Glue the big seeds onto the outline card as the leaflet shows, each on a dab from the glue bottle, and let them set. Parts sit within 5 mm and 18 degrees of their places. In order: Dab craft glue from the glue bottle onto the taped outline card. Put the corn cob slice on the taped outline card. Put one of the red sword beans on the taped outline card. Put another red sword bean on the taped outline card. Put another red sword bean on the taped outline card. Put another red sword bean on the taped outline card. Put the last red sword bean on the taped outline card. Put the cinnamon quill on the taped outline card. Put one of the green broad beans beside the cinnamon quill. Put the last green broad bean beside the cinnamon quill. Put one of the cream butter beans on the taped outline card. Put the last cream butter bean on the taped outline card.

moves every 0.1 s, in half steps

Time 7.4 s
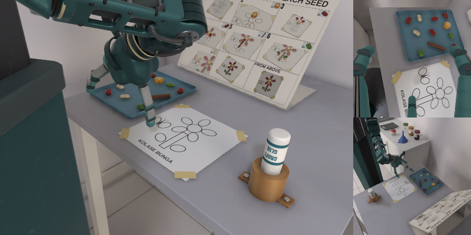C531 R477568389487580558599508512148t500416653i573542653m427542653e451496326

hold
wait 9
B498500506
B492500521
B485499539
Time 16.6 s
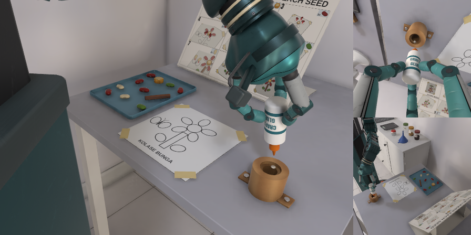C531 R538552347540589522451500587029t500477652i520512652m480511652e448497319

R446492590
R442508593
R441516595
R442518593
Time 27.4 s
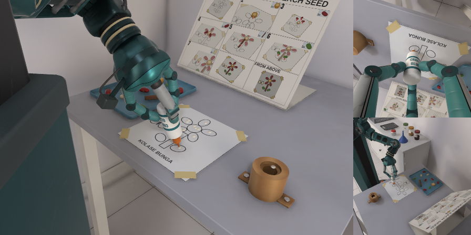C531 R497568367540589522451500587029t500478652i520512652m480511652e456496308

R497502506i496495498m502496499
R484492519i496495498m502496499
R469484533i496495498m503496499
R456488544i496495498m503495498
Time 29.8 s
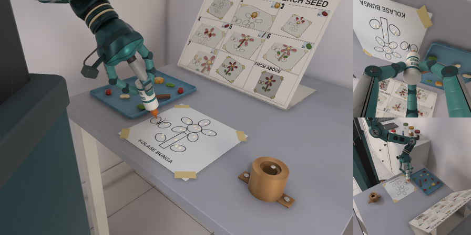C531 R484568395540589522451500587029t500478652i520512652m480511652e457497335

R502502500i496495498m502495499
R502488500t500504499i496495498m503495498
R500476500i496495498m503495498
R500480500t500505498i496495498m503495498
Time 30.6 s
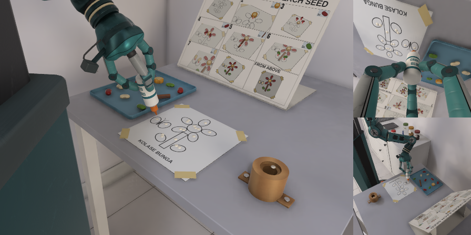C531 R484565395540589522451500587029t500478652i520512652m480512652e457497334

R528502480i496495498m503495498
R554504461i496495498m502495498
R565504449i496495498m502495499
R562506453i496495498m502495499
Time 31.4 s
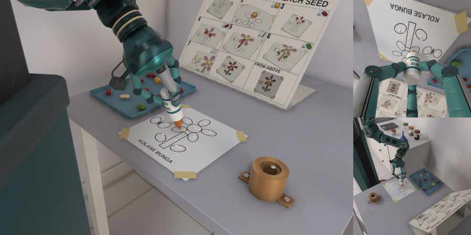C531 R498569385539589522451500587029t500478652i520512652m480511652e458498325

R485490507t500504499i496495498m502495499
R471482513i496495498m502495499
R460488519t500505498i496495498m502495498
R458500518t500506498i496495498m502495498
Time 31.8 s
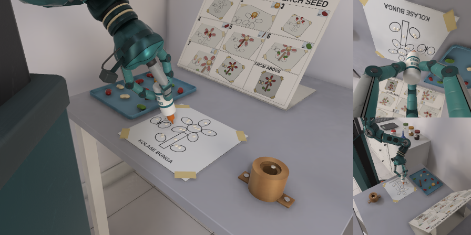C531 R493566387540589523451500587029t500478652i520512652m480511652e458498326

R473510514i496495498m502495498
R491514507t500505498i496495498m502495499
R500512500t500504498i496495498m502495499
R500502500i496495498m502495499
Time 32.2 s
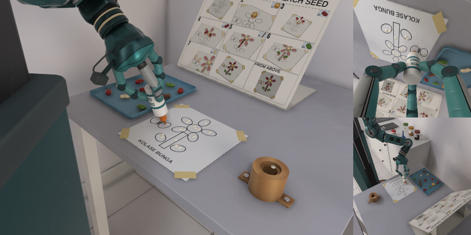C531 R489569389540589522451500587029t500478652i520512652m480512652e458498328

R489490507i496495498m503495498
R480482518t500505498i496495498m502495498
R475488528i496495498m502495498
R473500528i496495498m502495499
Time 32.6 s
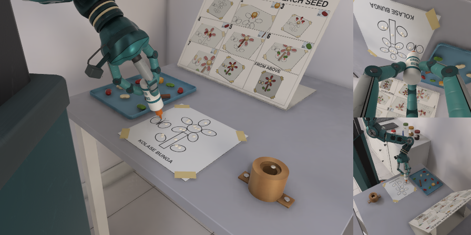C531 R486566392540589523451500587029t500478652i520512652m480511652e458497331

R483512515i496495498m502495499
R494514503i496495498m502495499
R500510500i496495498m502495498
R502500500i496495498m502495498
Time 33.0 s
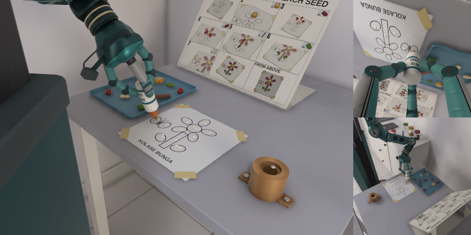C531 R484569394540589522451500587029t500478652i520512652m480512652e457497334

R502486500i496495498m502495499
R500476500i495495498m502495499
R500480500i495495498m502495499
Ri495495498m503495498
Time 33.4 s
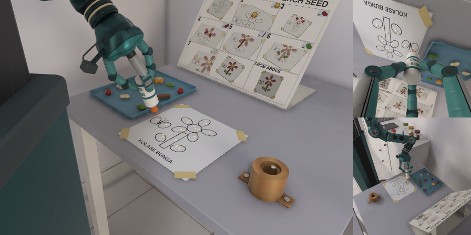C531 R484565394540589522451500587029t500478652i520512652m480512652e458497333

Ri496495497m503495498
Ri496495497m502495498
R502498496i496495498m502495499
R522488482500500504500i496495498m502495498
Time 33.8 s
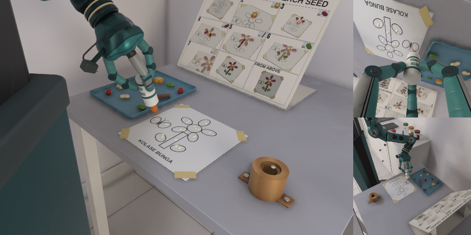C531 R484565394540589522451500587029t500478652i520512652m480511652e458497333

R544476462497500506500i495495498m502495498
R561470445497500510500i495495498m502495498
R570468436497500512500i495495498m502495499
R574468432495500512500i495495498m502495499
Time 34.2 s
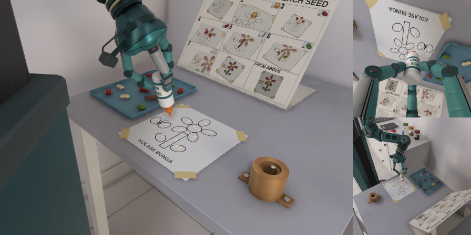C531 R494560385534592521451498587029t500478652i520512652m480511652e458498322

R576468432495500512500i495495498m502495499
R576472432495500514500i495495498m502495499
R576476432495500514500i495495498m502495499
R576478432495500514500i495495498m502495499
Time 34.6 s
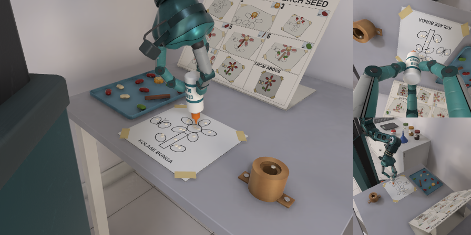C531 R509554371524595518451496587029t500478652i520512652m480512652e455497318

R578478433495500512500i495495497m502495498
R578480433495500510500i495495497m502495498
R578484431495502506500i495495497m502495498
R578490431i496495498m502495499
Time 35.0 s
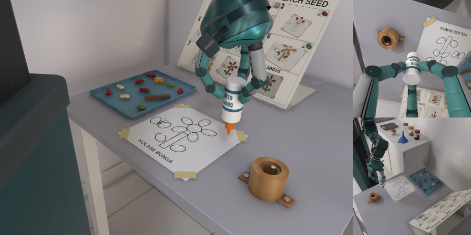C531 R528549354514598515451494587029t500478652i520512652m480512652e457498323

R576498432498500500500i496495498m502495499
R563524443i496495498m502495499
R548550460i496495498m502495498
R526566480i496495498m502495498
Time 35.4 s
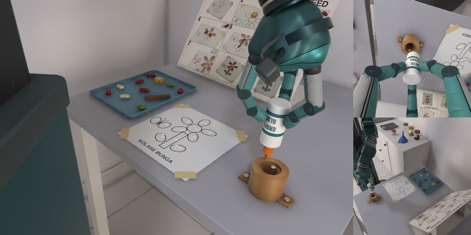C531 R541554342514598514451494587029t500478652i520512652m480512652e462498326

R508566495i496495498m502495498
R500552502i495495498m502495499
R500536502i495495498m502495499
R500518502i495495498m502495499
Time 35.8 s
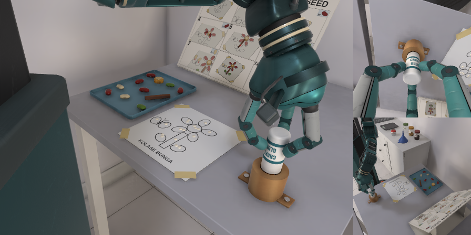C531 R542565341514598514451495587029t500478652i520512652m480512652e464497326

Ri495495498m502495499
Rt500504499i496495498m502495499
Ri496495498m502495499
Rt500503499i497496499m502496499
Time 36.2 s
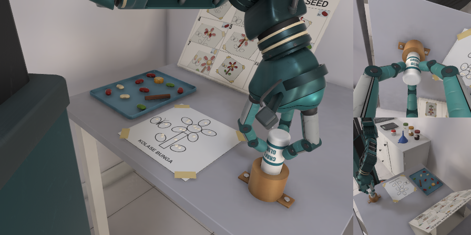C531 R542566341515598514451495587029t500478652i520512652m480512652e464497326

Rt500501500i499499500m501499500
Rt500499500i501500500m499500500
Ri501501500m499501500
Rt500498500i502501500m498501500
Rt500498500i502501500m498501500
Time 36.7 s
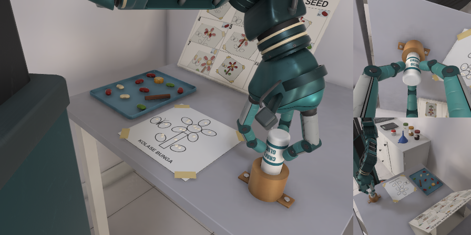C531 R542566341514598514451495587032t500476652i522513652m479512652e464497326

Rt500494500i505503500m495503500
Rt500492500i506504500m494504500
hold
Rt500496500
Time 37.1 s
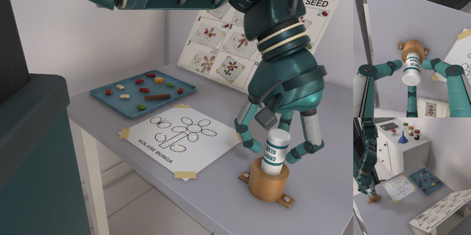C531 R542566341514598514451495587045t500469652i527515652m474515652e464497326

Rm498501500
hold
R500498500
R500484502
R498464504500498500500
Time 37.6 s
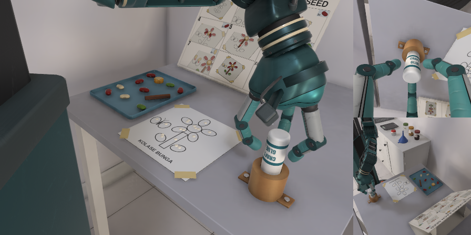C531 R542564342515598514451495587050t500467652i528516652m471517653e464497326

R493438513500494496500
R486420527503490492500
R476422546503482488500
R466436563503474484500
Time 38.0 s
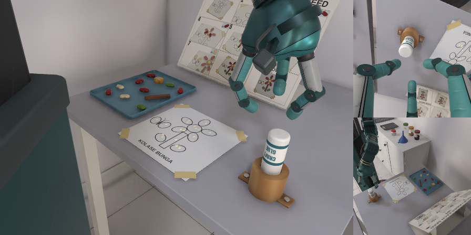C531 R539550347519597516444497583050t500467652i528516652m471517653e459498324

R461454573504470480500
R459470575504470480500
R459482579504470480500
R459488581502468480500
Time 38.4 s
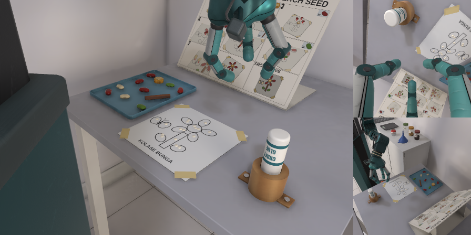C531 R530542365529593524426506567050t500467652i528516652m471517653e452497319

R459490583502466482500
R458490585501466484500
R456494587501466488500
R456496589501464490500
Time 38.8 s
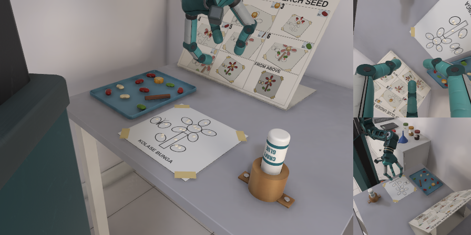C531 R522540381533589531414515550050t500467652i528516652m471517653e453497316

R456496589499464492500
R456498590499464494500
R456500590498462496500
R456500590498462496500
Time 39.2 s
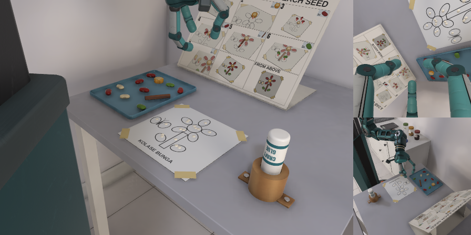C531 R511540403528588538405521521050t500467652i528516652m471517653e457498321

R456500590494464497500
R456502589490464497500
R456504589488464499500
R458504587488466499500
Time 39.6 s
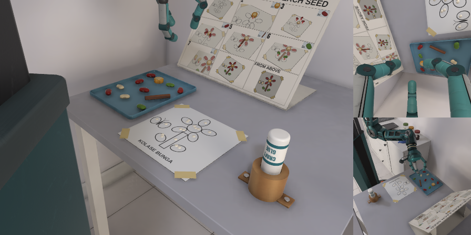C531 R501540422519591537403523494050t500467652i528516652m471517653e460497333

R458502587486466499500
R461504583486466501500
R461504583484466503500
R461504579484468503500
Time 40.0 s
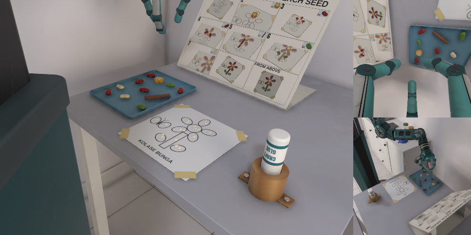C531 R492541440511595530408521468050t500467652i528516652m471517653e462494349

R468502569486472503500
R475502552490478503500
R485500529494488501500
hold
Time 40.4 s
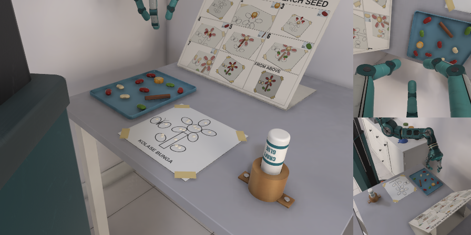C531 R488542449506597524412517455050t500467652i528516652m471517653e462489361

hold
R502500498502500500500
hold
hold
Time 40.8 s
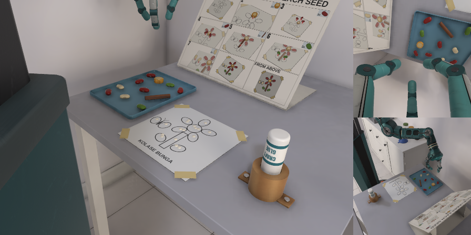C531 R488542449506597525412517455050t500467652i528516652m471517653e462489361

hold
R500508500e500508500
R500520500e500520500
R500534500e500534500
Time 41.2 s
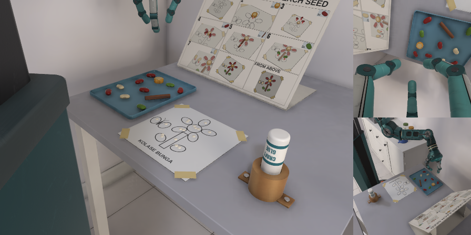C531 R488545449506597525412517455050t500467652i528516652m471517653e462491361

R500544500e500542500
R500556500e500544500
R500552500e500542500
R500542500e500542500
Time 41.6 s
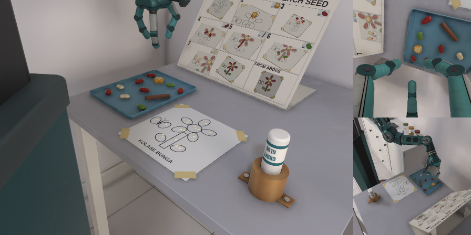C531 R488555449506597525412517455050t500467652i528516652m471517653e462500361

R500538500e500542500
R498540500e500542500
R500540500e500542500
R500542500e500542500
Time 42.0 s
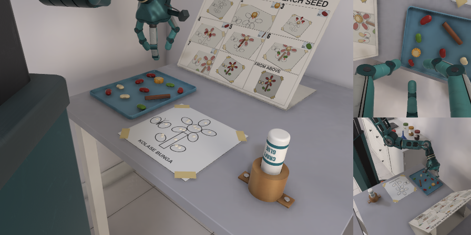C531 R488564449506597525412517455050t500467652i528516652m471517653e462509361

R500542500e500542500
R500542500e500542500
R500540500e500542500
R500534500e500542500
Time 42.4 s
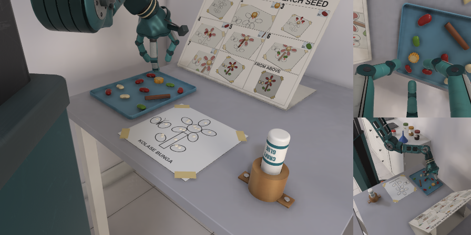C531 R488573449506597525412517455050t500467652i528516652m471517653e462518361

R500522500e500536500
hold
hold
hold
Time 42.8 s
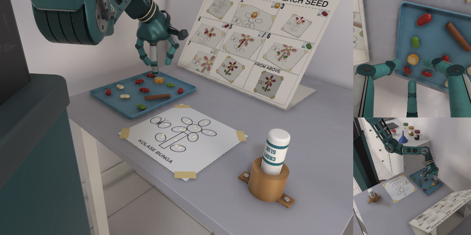C531 R488575449506597525412517455050t500467652i528516652m471517653e462523361

hold
R503518508484500505500t500501500i499500500m501499500
R505534516469502507500
R506542521467502509500t500504499i494497498m506497498
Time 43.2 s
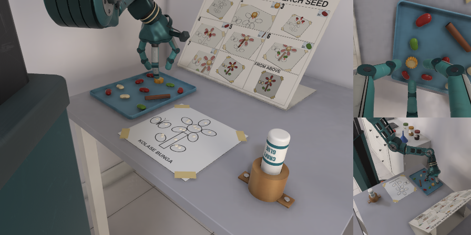C531 R488579450503599514412510454048t500467652i528516652m472516652e463518368

R505548514471502508500t500502500i498499500m502499500
R503538506482502504500i498499500m502499500
R500526500492500501500t500504499i495497499m505497499
R500514498t500501500i499500500m501500500
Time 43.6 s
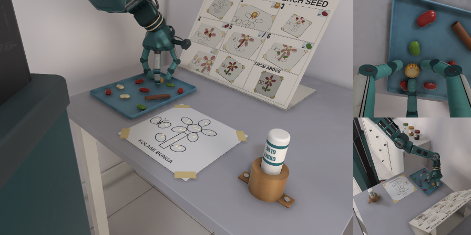C531 R489587451500600499411500454038t500471652i523513651m477514652e465509381

Rt500503499i496498499m504498499
Rt500499501i502501501m498501501
Ri502501501
Rt500500501i500500501m500500501
Rt500504501i497498501m503498501
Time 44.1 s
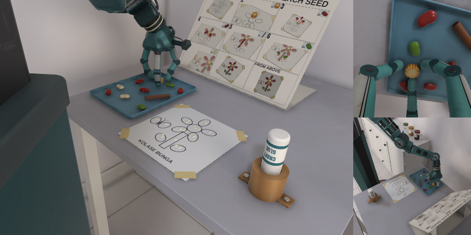C531 R489587452500600500411500454039t500471652i524514652m476514652e465508381

hold
Rt500505500i496497500m504497500
Rt500506500i495497500m505497500
Rt500506500i495497500m505497500
